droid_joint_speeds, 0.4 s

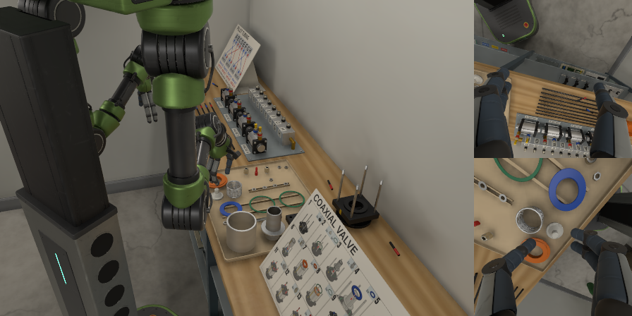R joints -33 -13 115 -21 -69 -147, 398 -58 966, -1 -1 -100, -100 -3 1, 54, tips 0 -36 146, 12 35 147, -12 35 147. L joints 7 -6 130 -34 -99 -135, 414 321 1091, 0 0 -100, 42 91 0, 126, tips 0 75 145, 12 -74 147, -12 -74 147. Torso joints 786. Base. Camera -461 -785 1780, 66 51 -55, 61 -79 1

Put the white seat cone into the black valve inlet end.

[-0.01, 0.01, -0.03, 0.05, 0.06, -0.08, 0.76, 0.000, 0.021, -0.002, 0.000, -0.018, 0.000, 0.000, -0.018, 0.000, 0.00, 0.00, 0.00, 0.00, 0.00, 0.00, 0.00, 0.000, 0.000, 0.000, 0.000, 0.000, 0.000, 0.000, 0.000, 0.000, 0.000, 0.000, 0.000, 0.000]
